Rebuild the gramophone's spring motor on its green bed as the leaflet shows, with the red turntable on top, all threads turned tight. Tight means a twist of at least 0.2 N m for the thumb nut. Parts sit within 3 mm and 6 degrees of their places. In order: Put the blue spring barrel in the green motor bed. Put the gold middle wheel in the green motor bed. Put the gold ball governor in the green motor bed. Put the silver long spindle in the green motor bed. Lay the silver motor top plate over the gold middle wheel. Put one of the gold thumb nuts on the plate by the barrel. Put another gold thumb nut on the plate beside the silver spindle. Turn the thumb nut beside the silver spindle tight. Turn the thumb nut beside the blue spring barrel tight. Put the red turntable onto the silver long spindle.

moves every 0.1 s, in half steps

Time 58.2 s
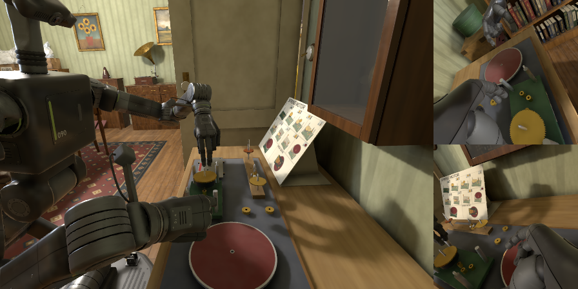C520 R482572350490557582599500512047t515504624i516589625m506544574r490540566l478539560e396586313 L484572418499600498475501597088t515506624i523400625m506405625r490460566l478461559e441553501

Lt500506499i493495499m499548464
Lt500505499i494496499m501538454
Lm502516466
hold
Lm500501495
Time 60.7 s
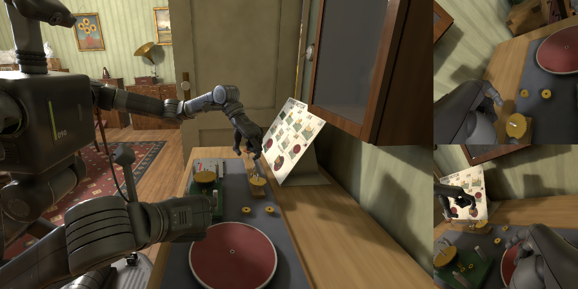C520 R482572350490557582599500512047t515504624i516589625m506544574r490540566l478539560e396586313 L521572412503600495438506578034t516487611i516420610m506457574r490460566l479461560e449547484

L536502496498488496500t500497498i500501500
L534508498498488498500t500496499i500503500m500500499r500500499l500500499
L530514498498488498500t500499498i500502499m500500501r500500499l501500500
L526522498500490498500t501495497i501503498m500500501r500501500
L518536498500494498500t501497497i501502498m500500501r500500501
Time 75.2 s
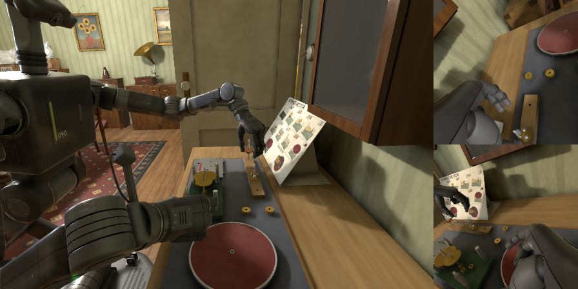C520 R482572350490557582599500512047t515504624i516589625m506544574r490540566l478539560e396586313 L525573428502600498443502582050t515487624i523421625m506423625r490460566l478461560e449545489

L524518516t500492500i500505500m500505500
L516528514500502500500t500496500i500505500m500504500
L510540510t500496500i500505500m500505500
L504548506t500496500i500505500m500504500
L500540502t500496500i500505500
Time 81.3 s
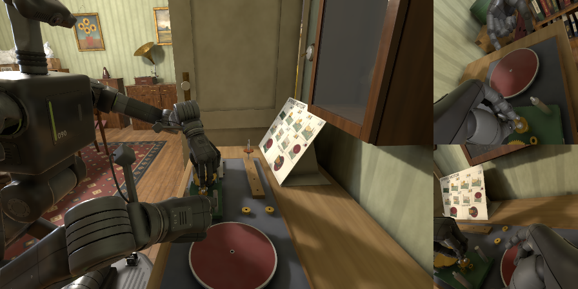C520 R482572350490557582599500512047t515504624i516589625m506544574r490540566l478539560e396586313 L485582393508600496452507587000t516459623i524447625m507447625r490457556l478459551e444559486

L494504506490500474500
L496502504492500482500
hold
hold
hold
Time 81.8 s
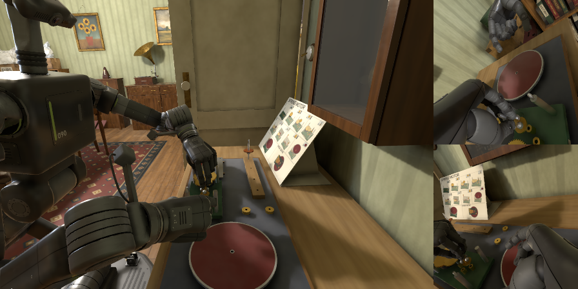C520 R482572350490557582599500512047t515504624i516589625m506544574r490540566l478539560e396586313 L485583393520598491454518587000t516459623i524447625m507447625r490457556l478459551e441562490

L496502502
L496504500
L496508500
L498506502
hold
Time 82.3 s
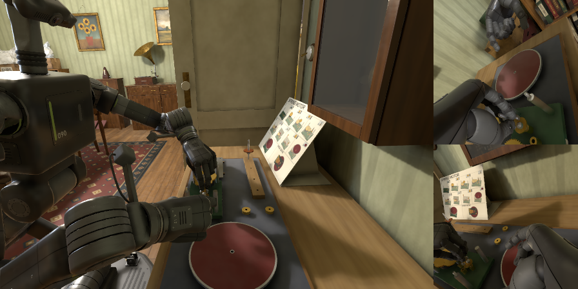C520 R482572350490557582599500512047t515504624i516589625m506544574r490540566l478539560e396586313 L485585393519598491454518587000t516459623i524447625m507448625r490457556l478459551e440563490

hold
hold
L498504502
L500510502
L500514502
L500512502
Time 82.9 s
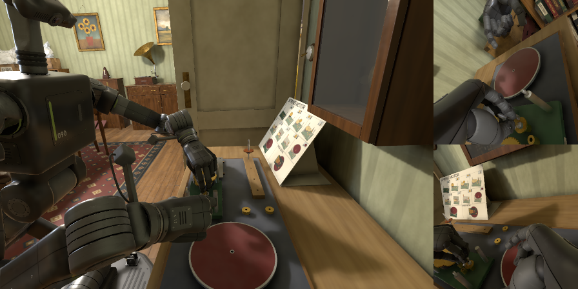C520 R482572350490557582599500512047t515504624i516589625m506544574r490540566l478539560e396586313 L485587393520598491454518587000t516459623i524447625m507448625r490457556l478459551e440564490

hold
L498502502
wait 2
Lt500494498i499504498m499502498r500500501
Lt499500500i500499500m500498500r500502503l500500502
Lt499507501i500494500m500493501r500501505l501503505
Lt499509501i500492500m500491501r500501505l501502505
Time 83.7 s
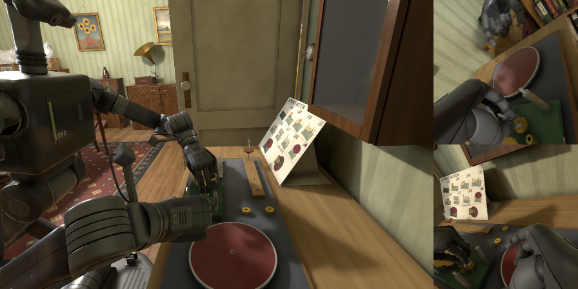C520 R482572350490557582599500512047t515504624i516589625m506544574r490540566l478539560e396586313 L485588393520598491454518587000t516459623i524445625m506446625r490458558l478459552e439565490

Lt499509501i500493500m500492501r500501504l500501503
Lt500505500i500495500m500495500r500500502l500500502
Lt500502500i500499500m500499500r500500502l500500502
Lr500500502
Lr500500502l501500502
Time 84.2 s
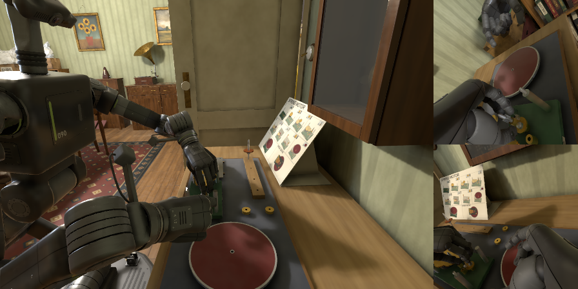C520 R482572350490557582599500512047t515504624i516589625m506544574r490540566l478539560e396586313 L485588393520598491454518587016t515469624i524438625m506438625r490459564l478461558e439565490

Lr500500502
Lt500499500
Lr500501501l500500501
hold
hold
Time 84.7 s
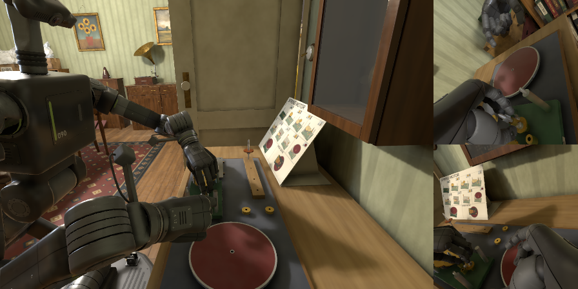C520 R482572350490557582599500512047t515504624i516589625m506544574r490540566l478539560e396586313 L485588393520598491454518587015t515468624i524438625m506438625r490460566l479461560e439565490

L498478502t500502500i500499500m500499500
L498454502
L504426510500500500500
L510416524i500499500m500499500e524450510
L528434554502498504500
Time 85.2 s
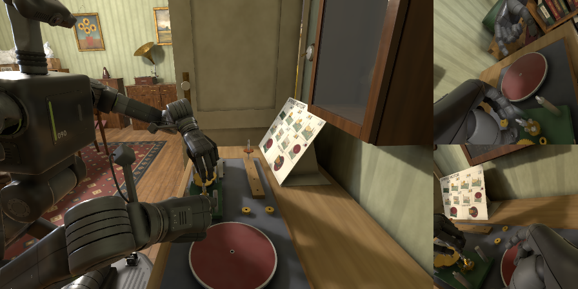C520 R482572350490557582599500512047t515504624i516589625m506544574r490540566l478539560e396586313 L486576395519598491453517587018t515470624i524437625m506437625r490460566l479461560e443559491

L542466582502498506500t500501500i500499500m500499500
L553486600502496508500i500499500m500499500
L555490602502498506500i500499500m500499500
L555492600502498506500t500501500
L555494602502496506500i500499500m500499500
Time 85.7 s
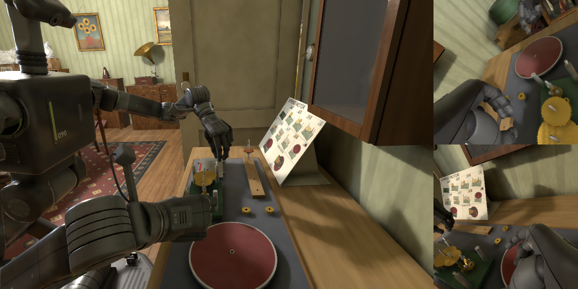C520 R482572350490557582599500512047t515504624i516589625m506544574r490540566l478539560e396586313 L499571418514599493451513586020t515471624i524436625m506436625r490460566l479461560e441552503

L553494602502496508500
L553492602504496508500t500501500i500499500m500499500
L553492600504498506500
L555494600502498506500t500501500i500499500m500499500
L553494600502496506500
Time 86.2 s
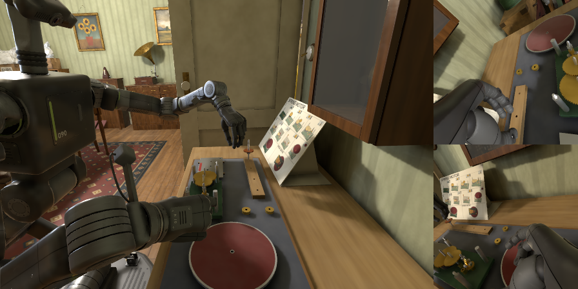C520 R482572350490557582599500512047t515504624i516589625m506544574r490540566l478539560e396586313 L512570443508600495448508585022t514472624i524434625m506434625r490460566l479461560e439548510

L553492600502496506500t501501500i500499500m500499500
L553494600504496506500
L553494598504496506500t500501500i500499500m500499500
L550500592504498506500t500501500
L544508584502498504500
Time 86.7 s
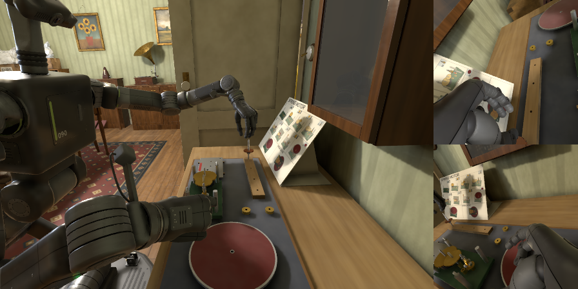C520 R482572350490557582599500512047t515504624i516589625m506544574r490540566l478539560e396586313 L525569465503600498445504584024t515473624i524433625m506433625r490460566l479461560e442541508

L530530558502498502500
L514544530
L502536508
hold
hold
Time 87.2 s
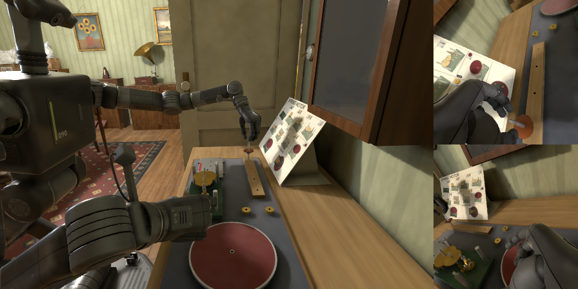C520 R482572350490557582599500512047t515504624i516589625m506544574r490540566l478539560e396586313 L530576476501600498445502583025t515473624i524433625m506433625r490460566l479461560e443541506

R498498500 L498498502
hold
L498498500
hold
L498500500t500498500i500502500m500502500
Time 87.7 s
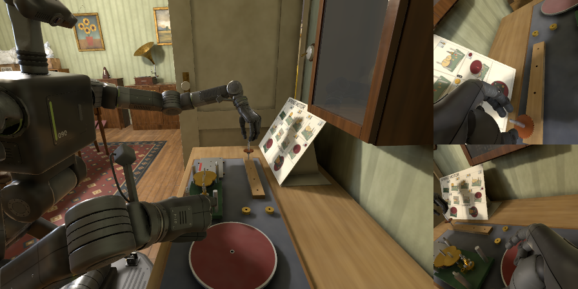C520 R482572350490557582599500512047t515504624i516589625m506544574r490540566l478539560e396586313 L530576476501600499445502583025t515473624i524433625m506433625r490460566l479461560e443541506

L498512500500500502500t500496499i500501500m500502499l500500499
L498526498t500498500i500501500m500502500l501500500
L498532498e498508498
L498532500t500497500i499502500m500502500r500500499l500500499e496510500
L498518502t500499500i500502500m500502500r500500501l499500500e496506498
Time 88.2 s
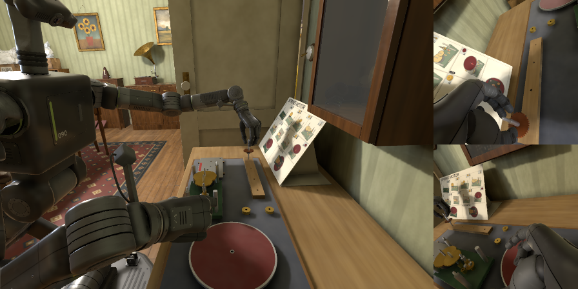C520 R482572350490557582599500512047t515504624i516589625m506544574r490540566l478539560e396587313 L530583476500600499445501583020t515471624i524435625m506435625r490460566l479461559e443542505

Lt500499500i500501500r500499500l499500500
L498498500t500495499i500502499m500503499r500499498l501500499
Lt500497500i500504500m500504500r500499500l501500500
L498498500m500505500r500501501
Lt500498501l500500501
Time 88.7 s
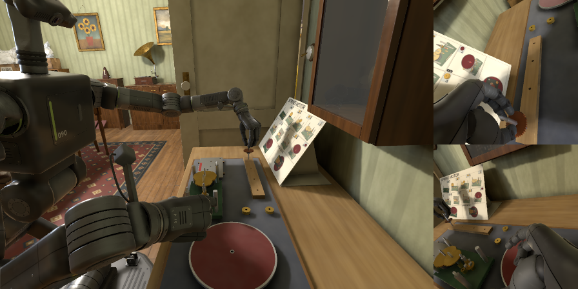C520 R482572350490557582599500512047t515504624i516589625m506544574r490540566l478539560e396586313 L530584475500600499444501583012t515466624i524439625m506440625r490459566l479461559e443543505

Li500504500m500505500
Lt500497500i500504500m500505500
Lt500495500i500505500m500505500
Li500505500m500505500
Lt500496500i500505500
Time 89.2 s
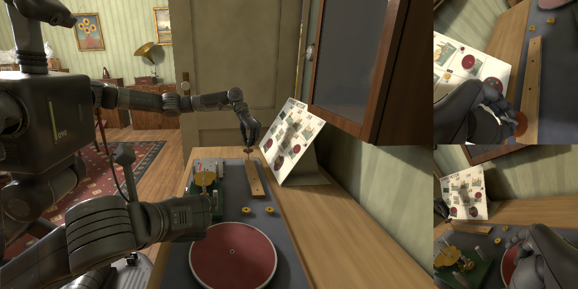C520 R482572350490557582599500512047t515504624i516589625m506544574r490540566l478539560e396586313 L530584475500600499445501583001t515462625i524444626m506447625r490460566l479461560e443543505

Lt500499500i500502500m500501500
Lt500495498i499502499m500501499r500500499l500500499
Lt501492497i499502498m500502498r500500497l501500497
hold
Li499505499m500504499r500500497
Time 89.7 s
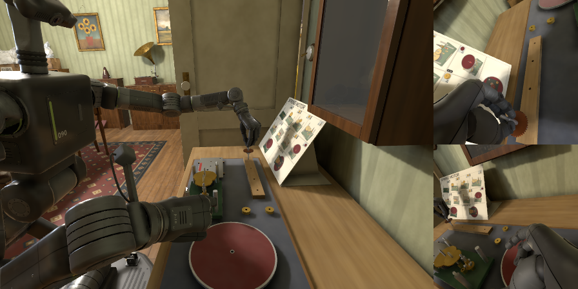C520 R482572350490557582599500512047t515504624i516589625m506544574r490540566l478539560e396586313 L530584475500600499445501583000t515460624i524445625m506449624r490460564l479461557e443543505

Li499506499r500500497l500500498
Lm499502499r500500497l500500498
Lt500495499i499505498m499500500r500500497l500500498
Lt500496499i499503499r500499498l500499498
hold
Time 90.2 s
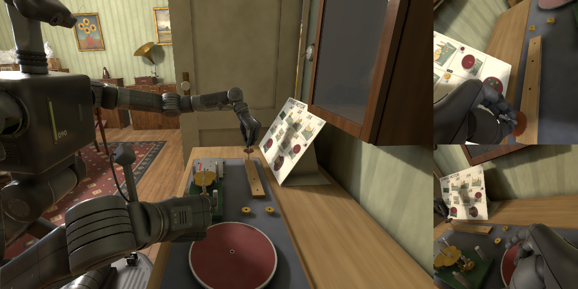C520 R482572350490557582599500512047t515504624i516589625m506544574r490540566l478539560e396586313 L530584475500600499445501583000t514459624i524447625m506451624r490460560l479461554e443543505

L498496498r500498499
hold
hold
hold
L498480500m501501499
